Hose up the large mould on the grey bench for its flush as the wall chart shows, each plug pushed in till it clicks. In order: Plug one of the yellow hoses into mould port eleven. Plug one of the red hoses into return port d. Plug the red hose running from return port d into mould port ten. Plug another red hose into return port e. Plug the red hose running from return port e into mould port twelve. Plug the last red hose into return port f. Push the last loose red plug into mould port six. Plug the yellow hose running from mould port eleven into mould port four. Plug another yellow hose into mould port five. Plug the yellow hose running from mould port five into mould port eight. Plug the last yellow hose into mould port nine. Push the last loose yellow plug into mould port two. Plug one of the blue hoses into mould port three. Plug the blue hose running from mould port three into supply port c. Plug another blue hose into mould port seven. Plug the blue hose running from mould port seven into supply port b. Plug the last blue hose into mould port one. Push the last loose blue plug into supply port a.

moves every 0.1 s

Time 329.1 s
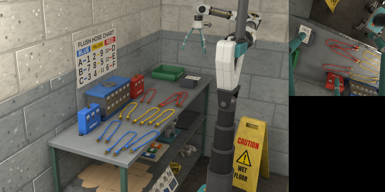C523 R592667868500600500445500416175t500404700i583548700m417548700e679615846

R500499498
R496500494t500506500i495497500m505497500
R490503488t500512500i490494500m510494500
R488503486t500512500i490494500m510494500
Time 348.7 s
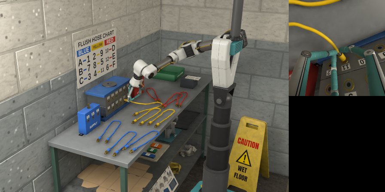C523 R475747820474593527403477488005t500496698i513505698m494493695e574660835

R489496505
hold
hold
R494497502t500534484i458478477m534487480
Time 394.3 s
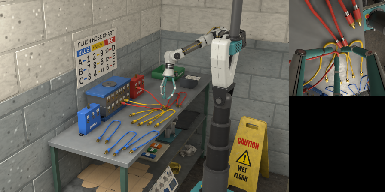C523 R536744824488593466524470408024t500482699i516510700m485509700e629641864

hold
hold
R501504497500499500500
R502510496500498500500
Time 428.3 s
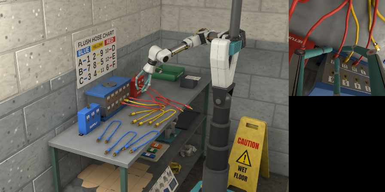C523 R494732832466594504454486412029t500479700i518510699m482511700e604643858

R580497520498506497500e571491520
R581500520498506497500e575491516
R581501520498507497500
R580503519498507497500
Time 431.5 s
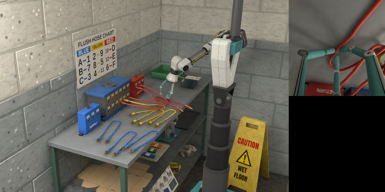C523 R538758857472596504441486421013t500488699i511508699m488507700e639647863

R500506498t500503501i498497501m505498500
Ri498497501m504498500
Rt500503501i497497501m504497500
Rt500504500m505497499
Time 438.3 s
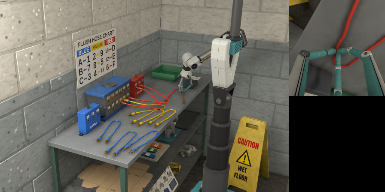C523 R574758892493596527404486526001t500492699i507504698m499505698e659643860

R501499498500504500500
R502499498500508500500
R504499497500514500500
R505499497500519500500
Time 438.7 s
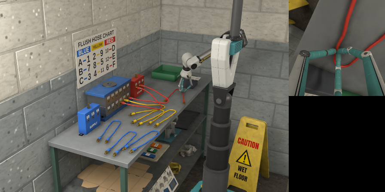C523 R575758892495596527406486532001t500492699i507504698m499505698e659644860

R506499496500522500500
R506499497500523500500
R505499497500520500500
R504499497500516500500
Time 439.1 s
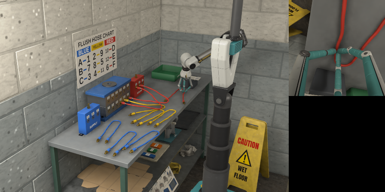C523 R577758891502596527418486556002t500491699i507504698m499505698e657645861

Ri478488490
R502499498
hold
hold
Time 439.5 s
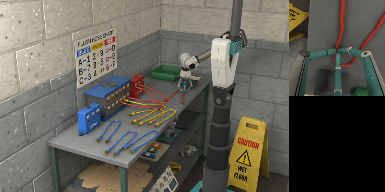C523 R578758891504596527422486560002t500491699i507503699m499505698e656645861

hold
hold
hold
hold
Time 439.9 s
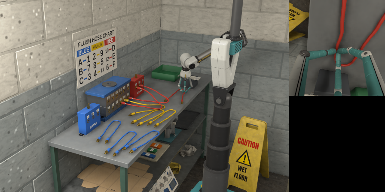C523 R578758891504596527422486560002t500491699i507503699m499505698e656645861

hold
hold
hold
hold
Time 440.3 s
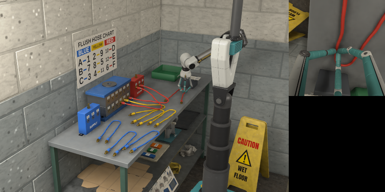C523 R578758891504596527422486560002t500491699i507503699m499505698e656645861

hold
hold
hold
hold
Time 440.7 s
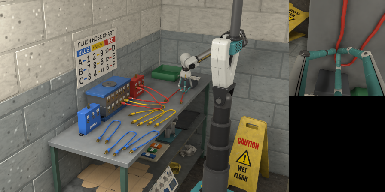C523 R578758891504596527422486560002t500491699i507503699m499505698e656645861

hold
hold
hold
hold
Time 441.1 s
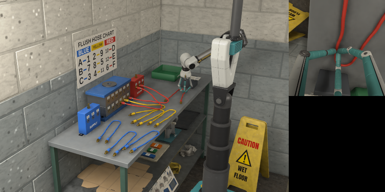C523 R578758891504596527422486560002t500491699i507503699m499505698e656645861

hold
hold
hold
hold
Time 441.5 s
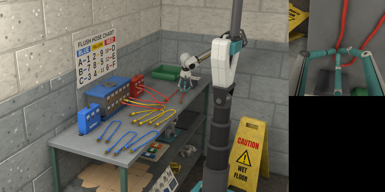C523 R578758891504596527422486560001t500491699i507503699m499505698e656645861

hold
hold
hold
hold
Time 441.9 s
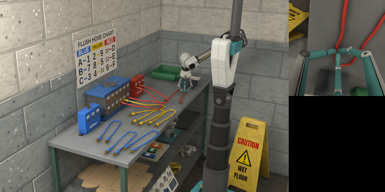C523 R578758891504596527422486560001t500491699i507503699m499505698e656645861

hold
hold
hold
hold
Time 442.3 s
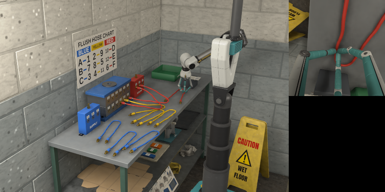C523 R578758891504596527422486560001t500491699i507503699m499505698e656645861

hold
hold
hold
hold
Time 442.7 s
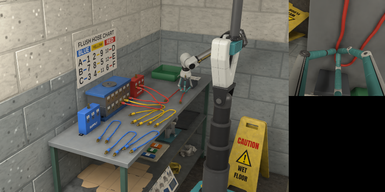C523 R578758891504596527422486560001t500491699i507503699m499505698e656645861

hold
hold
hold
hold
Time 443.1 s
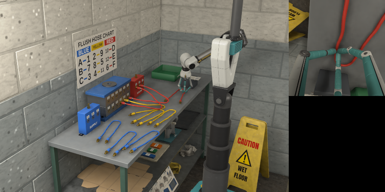C523 R578758891504596527422486560001t500491699i507503699m499505698e656645861

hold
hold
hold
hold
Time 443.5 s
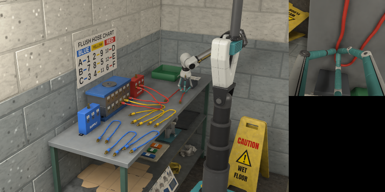C523 R578758891504596527422486560001t500491699i507503699m499505698e656645861

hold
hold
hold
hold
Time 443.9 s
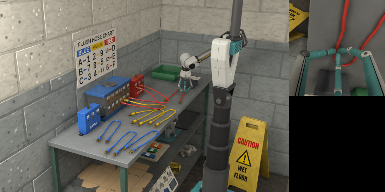C523 R578758891504596527422486560001t500491699i507503699m499505698e656645861

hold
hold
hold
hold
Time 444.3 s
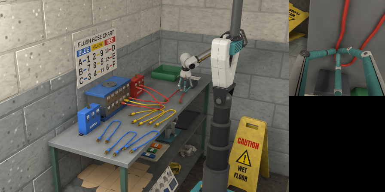C523 R578758891504596527422486560001t500491699i507503699m499505698e656645861

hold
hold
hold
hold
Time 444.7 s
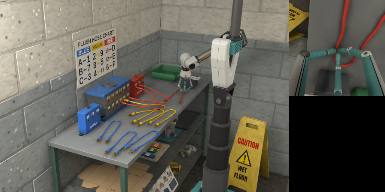C523 R578758891504596527422486560001t500491699i507503699m499505698e656645861

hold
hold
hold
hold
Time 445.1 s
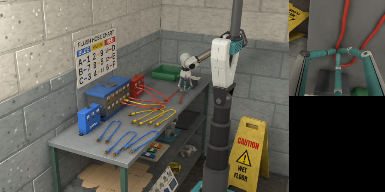C523 R578758891504596527422486560001t500491699i507503699m499505698e656645861

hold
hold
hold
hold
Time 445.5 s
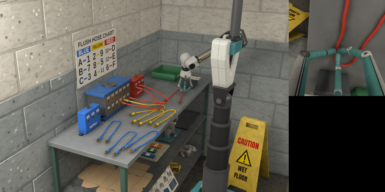C523 R578758891504596527422486560001t500491699i507503699m499505698e656645861

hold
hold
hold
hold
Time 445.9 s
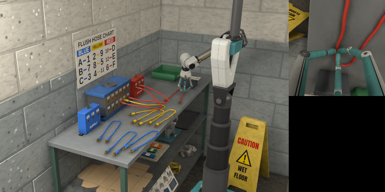C523 R578758891504596527422486560001t500491699i507503699m499505698e656645861

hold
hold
Rt500517494i480489491m516486491
Rt500504497i493496496m503494496
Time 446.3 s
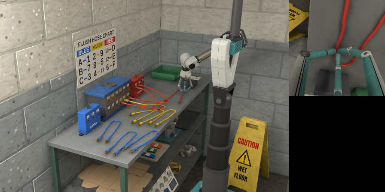C523 R578758891504596527422486560002t500491699i507504699m499505698e656645861

Rt500485500i512507500m482506501
Rt500474501i523514501m471512502
Rt500473501i526516501m468515502
Rt500482501i515509501m483509501
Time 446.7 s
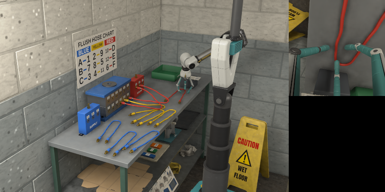C523 R578757891504596527422486560054t500468699i529517699m470517699e656645861

Rt500489501m495503500
Rt500492501
R501500498m501499500
R502498498
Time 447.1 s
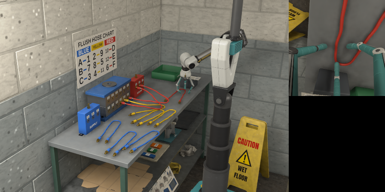C523 R578757891504596527422486560060t500463699i531518699m469518700e656645861

R502493498t500499501i497498500m503498500
R501484498t500507499i491495498m509495498
R500472499500498500500t500516497i484490496m517491496
R500459499499493498500t500501500i503501500m498502500
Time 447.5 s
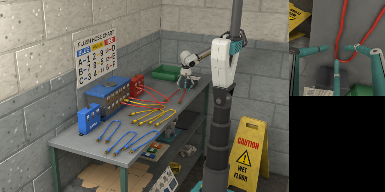C523 R578752891503596527421486560036t500472697i520511697m481511697e658644861

R499452498497485497500e513480500
R497457494495475495500e510482500
R493467490493466494500m496502501e504485501
R489479486492461493500
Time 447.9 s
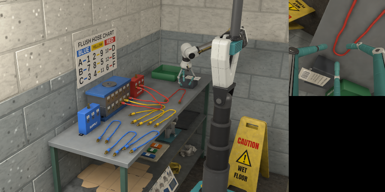C523 R577740889502597522407493536058t500464699i531517699m470518699e661638861

R486486484492459493500
R485491483492458494500
R484494482492457496500
R485496481493457497500
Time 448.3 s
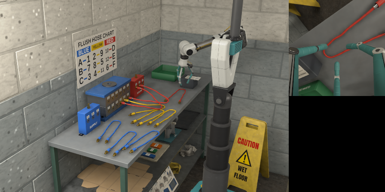C523 R572737884500599515400500496058t500464699i531517699m470518700e659637861

R485497481493457498500
R484498481493457499500
R484498481493457500500
R484498481494456501500
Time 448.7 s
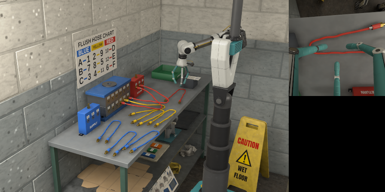C523 R566737877496600505416499445058t500464699i531517699m470518700e657637862

R484497481495456501500e491498502
R484497481495457502500e491497502
R484498481495457503500
R484498481495457504500
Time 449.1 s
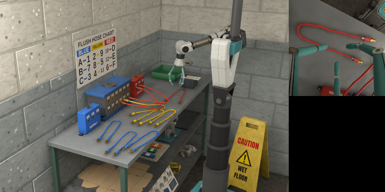C523 R561737871493600496452493413058t500464699i531517699m470518700e653637863

R484498481495457505500
R484498481496457507500
R484498480496457508500
R484498480496457509500
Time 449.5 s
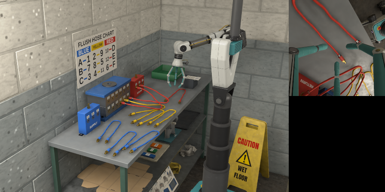C523 R556737866491599488492488401058t500464699i531517699m470518700e650637863

R485498481497457509500e491501501
R485499481497457510500e490501501
R484499481497458511500e489501501
R484500481497458512500e488502501
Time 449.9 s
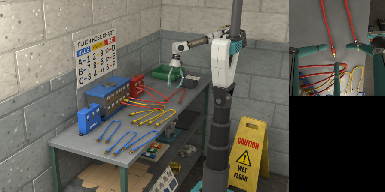C523 R550737859487597478545486412058t500464699i531517699m470518700e646638864

R485501482498459513500
R486504482499460514500
R488509484499463513500
R491517489499470511500
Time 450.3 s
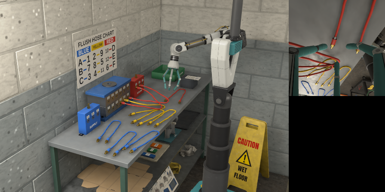C523 R545739853485594471579494439058t500464699i531517699m470518700e643639864

R495521493499478508500
R498516496
R500509498500494503500
hold
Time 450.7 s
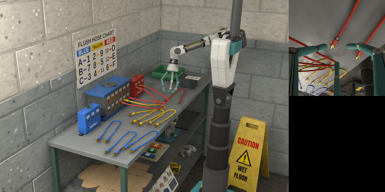C523 R544744852484593468587498452058t500464699i531517699m470518700e641642863

hold
hold
hold
R500504500t500504500i497499500m504498500
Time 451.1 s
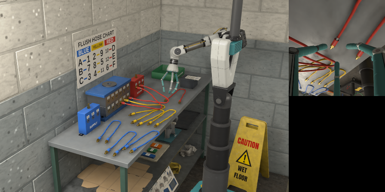C523 R544744852484593468588499452058t500464699i531517699m470518700e641643863

R500509502t500505500i496498500m505497500
R499517503t500505500
R498523504t500505500i496498500m505497500
R498525503500500500500t500505500i496498500m505497500
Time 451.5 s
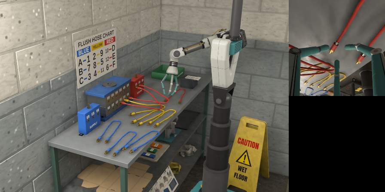C523 R543750854484593467588498452045t500471699i526515699m476514700e639645863

R498524502t500505500
R499520501t500505500i497498500m505497500e490506499
R499515500t500505500i497498500m505497500e492505499
R500510500t500505500i497498501
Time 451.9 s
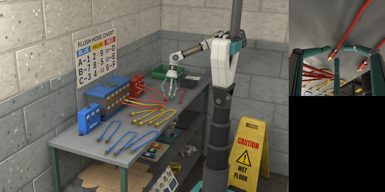C523 R543756855484593467588498452033t500478699i522512699m482511700e636647863

R500507499t500505500i497498501m505497500
R500505499t500505500i497498501m505497500
R499506498t500505500i497498501
Rt500505500i498497501m505497500
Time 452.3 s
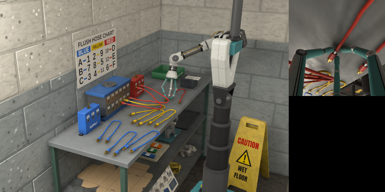C523 R543758855484593468588498452020t500483699i514510698m487508700e635648863

R499505497t500505500i499497501m505497500
Rt500500501i500497502m500499500
Rt500499500i500497502
Ri500498502
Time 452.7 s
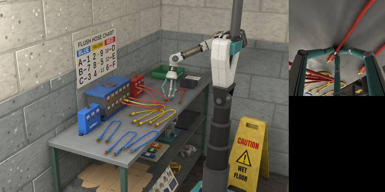C523 R543758855484593468588498452014t500485700i508507698m487509700e635648862

Ri499498501
Ri499497502
Ri503500501m501498499
Rt500515495i487490494m519488492
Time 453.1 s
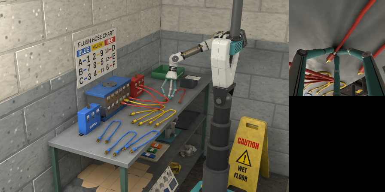C523 R543758855484593468588499452013t500485699i506506698m487508700e635648862

Rt500529488i470481483m536479481
Rt500539481i458474472m546473471
Ri459474472
Rm537476475
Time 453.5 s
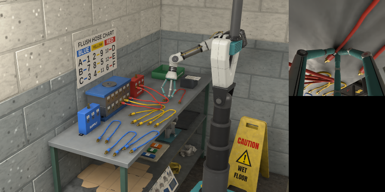C523 R542759855484593468588499452003t500488698i504505697m497504696e635648862

hold
hold
R502488498500503499500
R502473497500507498500
